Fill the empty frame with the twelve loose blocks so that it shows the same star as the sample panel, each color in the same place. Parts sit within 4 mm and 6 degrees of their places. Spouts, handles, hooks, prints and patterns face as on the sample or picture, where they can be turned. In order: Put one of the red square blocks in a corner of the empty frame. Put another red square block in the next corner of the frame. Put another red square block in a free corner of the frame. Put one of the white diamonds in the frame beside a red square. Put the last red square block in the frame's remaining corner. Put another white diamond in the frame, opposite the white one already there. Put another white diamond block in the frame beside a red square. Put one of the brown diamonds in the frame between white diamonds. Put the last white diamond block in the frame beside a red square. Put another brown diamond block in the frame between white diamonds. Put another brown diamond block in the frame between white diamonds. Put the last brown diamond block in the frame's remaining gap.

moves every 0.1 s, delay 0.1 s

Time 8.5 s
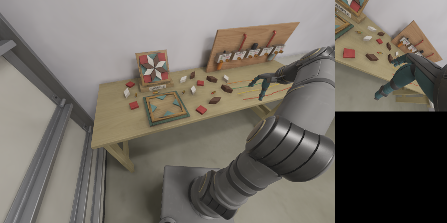C549 R598581351500600500506500600081t513490603i518589604m503590605e545545270

hold
R498502502500501500500t500505501i500495501m500495500
R494506505499503500500
R486514510498506500500i500495501m500495500
R478523515497510500500t500506500i500495500m500495500
R470532521496514501500m500495500
R463539526496518501500t500506501i500497500m500498500
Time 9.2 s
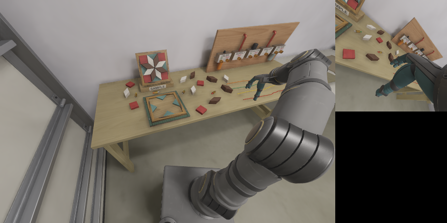C549 R594585354500600498512502599074t513496604i518582606m503583605e543544269

R457545529496520501500t500517501i500490501m500494500
R454547530497521500500t500499500i500500499m500499500
R453548531499521500500t500496499i500502499
R454548531500521500500
R454549530501521500500i500502500
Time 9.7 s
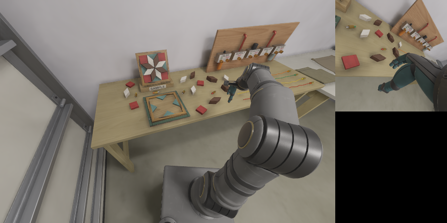C549 R577603365498600493538507592063t513503605i518577605m503579605e540545271

R455549530503522499500
R458549527504521498500
R463548524504520498500
R472544518504516498500
R481536512503513498500
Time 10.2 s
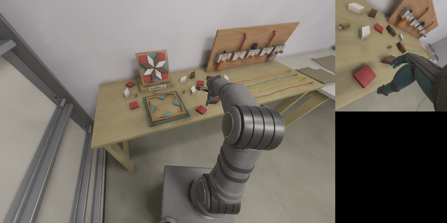C549 R560623376498600497563504577068t513499604i518579605m503580605e536548283

R490526507502508498500
R496516503501505499500
R500509501
hold
hold
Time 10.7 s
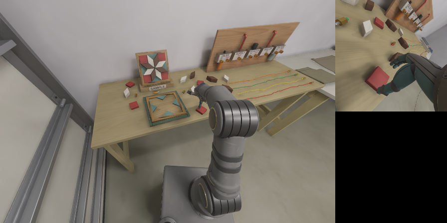C549 R555634380500600500572500569068t513499604i518579605m503580605e532551290

hold
R501500500
hold
hold
R501500500
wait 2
R501503500
R501508500
R501515500
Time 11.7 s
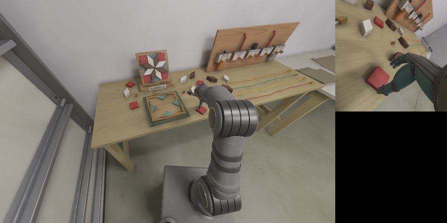C549 R555635380500600500572500569068t513499604i518579605m503580605e532551290

R501521501
R501522500
R500521500t500504500i500496500m500497500
R500515500t500509500i500491500m500492500
R500510500t500513500i500487500m500488500
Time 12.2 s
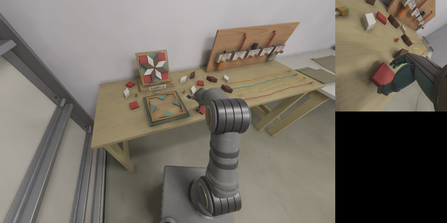C549 R555642380500600500572500569064t513501604i518577605m503578605e531554293

Rt500507500i500493500m500492500
R501502500i500498500m500501500
Rt501510500i500495500m500500499
R501500500t501515499i500492500m500498499
R501495500
R500488500t501515499i500489500m500495500
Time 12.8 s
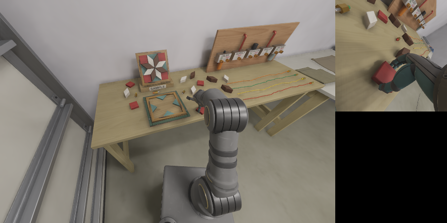C549 R555644380500600500572500569053t513507604i518572605m503573605e531554295

R497477500501502500500
R492467499501504500500i499489499
R477463496500506500500
R462465493500508500500
R446474491500510500500
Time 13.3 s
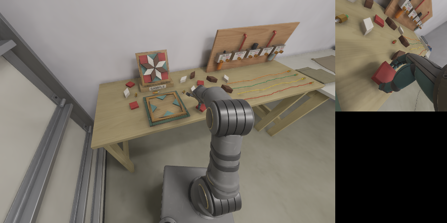C549 R553635379500600500575500567052t513507604i518572605m503572605e531552290

R438483490500511500500
R434491489499511500500
R433495488499511500500
R433497488500511500500
R433498488500511500500
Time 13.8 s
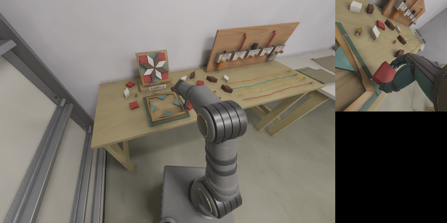C549 R528628376500600500584500555052t513507604i517572605m503572605e524551288

R433498488500511500500
R433498488500511500500
R433499488500511501500
R434502489500511501500
R439507489500510501500
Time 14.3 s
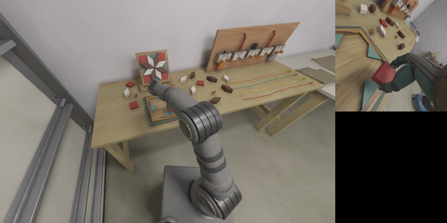C549 R501627371500600501591499541052t513507604i517572605m503572605e513557291

R447511491500509500500
R463516493500507500500
R477518496
R491516498
R497510500
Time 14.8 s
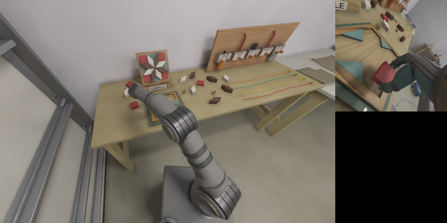C549 R481632367500600500596500530052t513507604i517572605m503572605e503566296

R500505500
Rt500515499
R501501500
hold
hold
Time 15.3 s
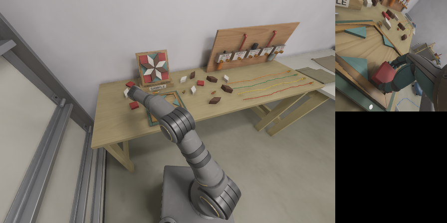C549 R479635367500600501596500529052t512507604i517571605m503572605e502568297

R501501500
R501503500
R501504500
R501505500
R501507500
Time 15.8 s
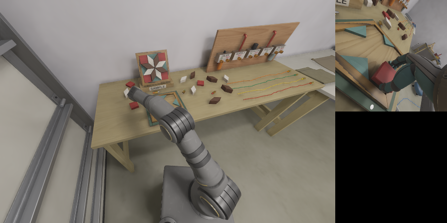C549 R479636367500600500596500529052t512507604i517571605m503572605e501568297

R501509500
R500508499
R500505498
R500502498
R500501498499501500500
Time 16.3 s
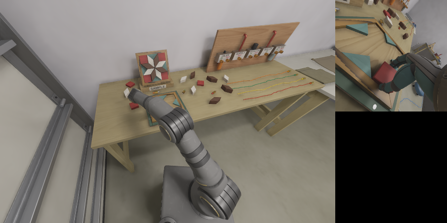C549 R479639367500600501596500530052t513507604i518571605m503572605e501569297

hold
hold
hold
R501501500t500511500i500493500m500497500
Rt500504500i500498500m500499500
Rt500499500i500501500m500501500
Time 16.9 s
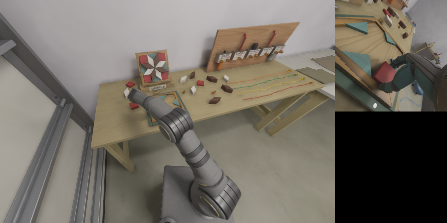C549 R479639367500600500596500529053t512507605i518571605m503572605e501569297

R501501500t500499500i500501500m500501500
Rt500498500i500502500m500502500
R501500500t500497500i500502500m500502500
R501497500t500494500i500505500m500505500
R501492500t500493500
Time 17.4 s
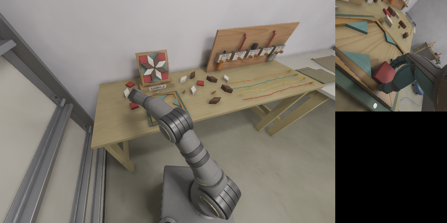C549 R479639367500600500596500529057t513505605i518574605m503575605e501569297

R501484500t500495500
R501478500t500499500
R501477500
R501481500
R501488500t500501500
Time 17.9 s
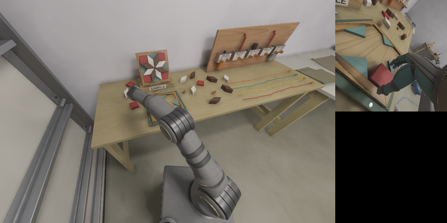C549 R479634367500600500596500529067t513499605i518579605m503579606e501568296

hold
hold
hold
hold
B502502502
B509507508
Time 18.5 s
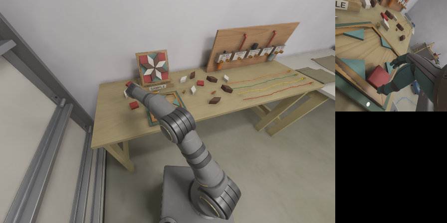C549 R479631367500600500596500529066t513500605i518579605m503579605e502567296

B518516517
R500500502 B528525527
B536532535
B543538542
B548543547
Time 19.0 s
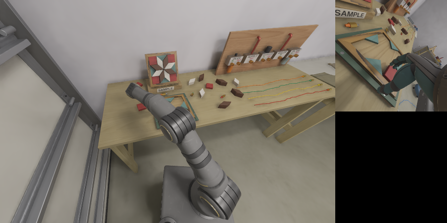C549 R481633370500600500595500530066t513500605i518579605m503579605e505570300

B552547551
B553548552
B551547551
B548544548
B543540543
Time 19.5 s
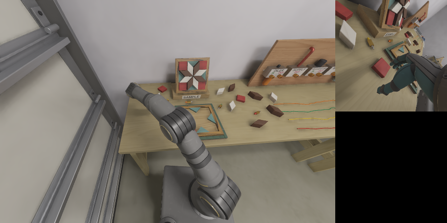C549 R478631371500600500595500531066t513500605i518579605m503579605e503567300

B537533536
B529526528
B520517519
B510509510
hold
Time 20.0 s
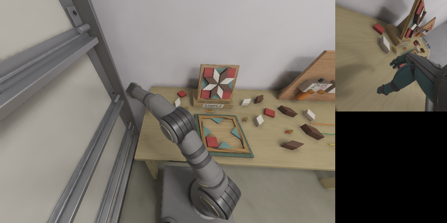C550 R482634370500600500595500531066t513500605i518579605m503579605e506571300

hold
hold
hold
R506499499t500499500i500501500m500501500
R514499496500501500500
